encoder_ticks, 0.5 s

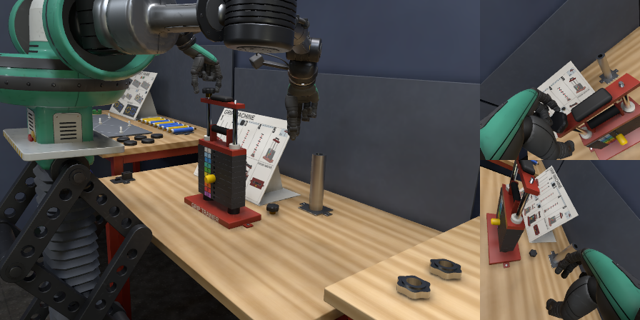R joints 97 74 -102 114 93 -48 -7, 461 -224 298, -1 -1 -100, 71 71 -2, 44, tips 15 17 124, 24 76 125, 7 76 125, -10 40 66, -21 39 59. L joints 60 46 -48 131 47 -103 62, 423 124 379, 0 0 -100, -100 1 1, 35, tips 15 -15 125, 14 -86 126, 7 -44 74, -10 -40 66, -22 -39 60. Torso joints 346. Base. Camera -227 -940 483, 57 78 -25, 81 -59 2
3156,2887,892,3344,3101,1507,1971,44,15,17,124,24,76,125,7,76,125,-10,40,66,-21,39,59,2731,2573,1497,3538,2588,878,2752,35,15,-15,125,14,-86,126,7,-44,74,-10,-40,66,-22,-39,60,346,0,0,2048

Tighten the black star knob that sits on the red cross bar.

3156,2883,892,3343,3098,1507,1975,44,15,17,124,23,77,125,7,76,125,-10,40,66,-21,39,59,2740,2628,1483,3614,2627,879,2804,29,15,-15,125,16,-74,125,7,-44,74,-10,-41,66,-21,-39,60,347,0,0,2048
